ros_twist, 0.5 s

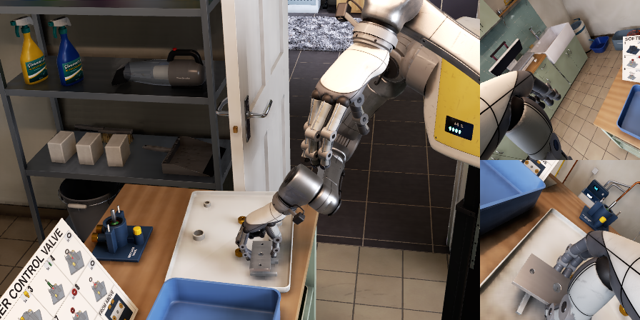R 411 -406 54, 0 0 -100, 62 -78 0, 46, tips 13 18 134, 26 80 135, 7 80 135, -11 44 67. L 653 6 626, 0 0 -100, -100 0 0, 104, tips 9 10 133, 25 -112 135, 7 -113 135, -11 -113 131. Base. Camera 1355 527 1096, -60 -63 -50, -70 71 -5

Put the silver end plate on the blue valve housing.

right_twist: {linear: {x: 0.086, y: -0.179, z: 0.094}, angular: {x: 0.00, y: 0.00, z: -0.02}}
right_gripper: {position: 0.031}
right_thumb: {thumb_x: 0.001, thumb_y: 0.003, thumb_z: -0.001}
right_index: {index_x: 0.000, index_y: -0.003, index_z: 0.000}
right_middle: {middle_x: -0.001, middle_y: -0.003, middle_z: -0.001}
right_ring: {ring_x: 0.000, ring_y: 0.002, ring_z: -0.009}
left_twist: {linear: {x: 0.001, y: -0.001, z: 0.000}, angular: {x: 0.00, y: 0.00, z: 0.00}}
left_gripper: {position: 0.104}
left_thumb: {thumb_x: 0.000, thumb_y: 0.000, thumb_z: 0.000}
left_index: {index_x: 0.000, index_y: 0.000, index_z: 0.000}
left_middle: {middle_x: 0.000, middle_y: 0.000, middle_z: 0.000}
left_ring: {ring_x: 0.000, ring_y: 0.000, ring_z: 0.000}
cmd_vel: {linear: {x: 0.000, y: 0.000}, angular: {z: 0.000}}
